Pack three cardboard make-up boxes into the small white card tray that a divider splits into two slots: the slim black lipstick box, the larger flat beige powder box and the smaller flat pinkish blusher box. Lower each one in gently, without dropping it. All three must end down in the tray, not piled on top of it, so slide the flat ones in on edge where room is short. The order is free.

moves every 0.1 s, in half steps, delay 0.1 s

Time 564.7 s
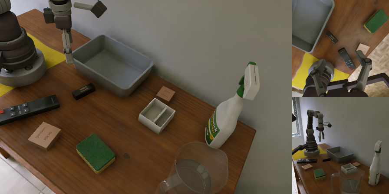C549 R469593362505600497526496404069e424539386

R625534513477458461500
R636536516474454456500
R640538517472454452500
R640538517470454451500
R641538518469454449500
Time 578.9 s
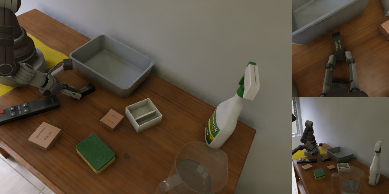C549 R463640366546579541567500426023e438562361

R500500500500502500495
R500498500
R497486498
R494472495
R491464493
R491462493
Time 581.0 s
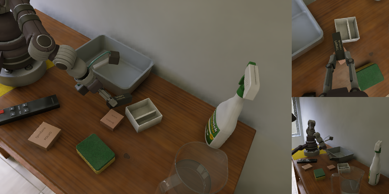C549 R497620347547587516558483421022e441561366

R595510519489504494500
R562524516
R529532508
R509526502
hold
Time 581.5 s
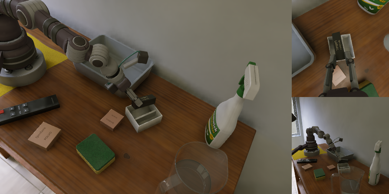C549 R512623350549586510556477420022e448574367

hold
hold
hold
R499508502
R499516502499502502500
R499526502
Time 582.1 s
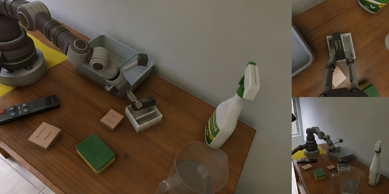C549 R512625350549586510556477420022e449575367

R500532500
R501538498
R501540498
R501534498
R501526498
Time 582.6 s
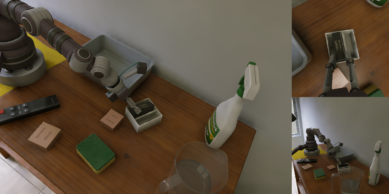C549 R512633350549587509556477420022e450578367

R501516498
hold
hold
hold
R501500498500500500510
R501500498500500500506
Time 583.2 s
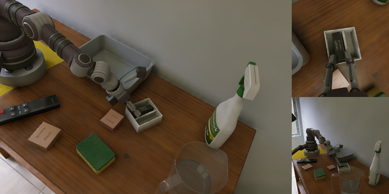C549 R512635350549587509556477420022e450581367

hold
R501496498
R501486498
R498472499498500499540
R492460491500508497540
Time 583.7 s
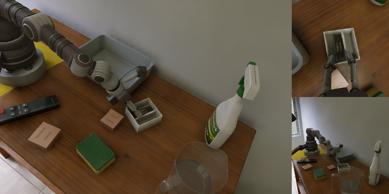C549 R513634350549587509556477420028e450582366

R485452480504520495540
R476458476506534492540
R469468478509542489540
R464478487510548488540
R460486496511552486533
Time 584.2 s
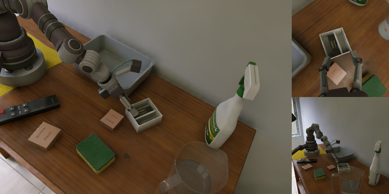C549 R508625346555583502537477410054e448568368

R455492502512556484500
R450496508511560483500
R445500515512564479500
R440504521512566476500
R439508525511566473500
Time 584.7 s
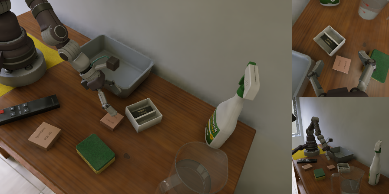C549 R498623347563576482490484402082e443555376

R439514528511562470500
R449524526511552473500
R462534518509540476500
R483538509507522485500
R499534502
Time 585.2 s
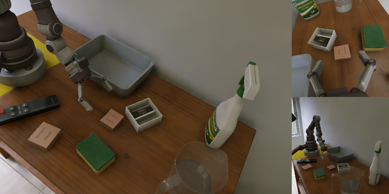C549 R487628352565565461450498414082e443552382

R504524498501502498500
hold
hold
hold
R505512497500500503490
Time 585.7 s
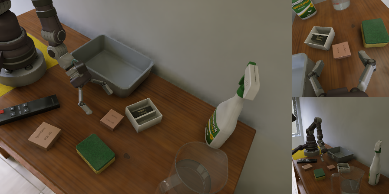C549 R487632352566564460448500415082e447556381

R511524493503500505500
R516540490505500507500
R519548489505500507500
R516548490503500505500
R513540493502500504481
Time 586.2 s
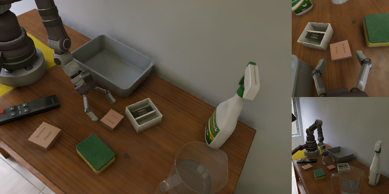C549 R490639350563568462448500415072e449561379

R509526495
hold
R501504498
hold
R500502500500500500496
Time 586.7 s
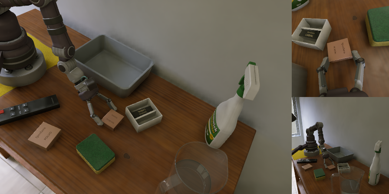C549 R491643349562568462448500415055e452566378

R500500500
R497488500
R495474503
R493462505
R495460503
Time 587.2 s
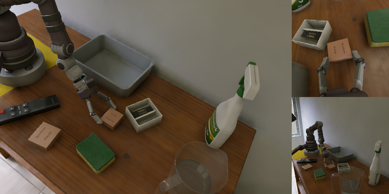C549 R491641349562569462448500415055e451564379

R496472502
hold
hold
hold
R500494497493496505500
R498488493488490511500
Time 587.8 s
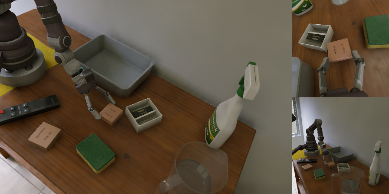C549 R490636350562569462448500415055e449559380

R494478488478478524500
R493468484471468536500
R495462483464456545500
R503460487461450548500
R509462492460446550500
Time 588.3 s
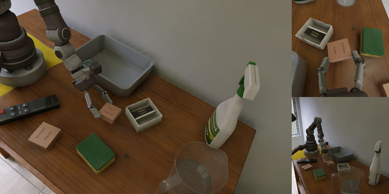C549 R489631347555573461467476409055e446555382

R515462497461444548500
R520466501463442550500
R526468503464442548500
R531472507464440548500
R531474509464440548500
